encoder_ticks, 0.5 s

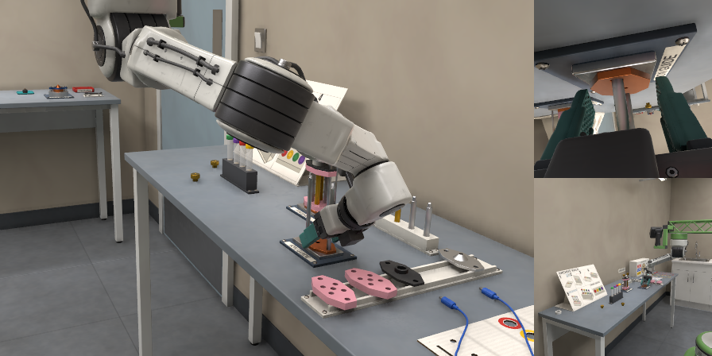R joints 82 85 -115 117 127 -52 96, 671 -67 863, -6 76 -64, -100 -8 0, 60. Torso joints 423. Base. Camera 144 -970 1277, 39 88 -27, 92 -40 3
2986,3016,742,3383,3495,1461,3142,60,423,0,0,2048

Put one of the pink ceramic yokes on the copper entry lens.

3030,3054,804,3350,3564,1366,3100,60,424,0,0,2048
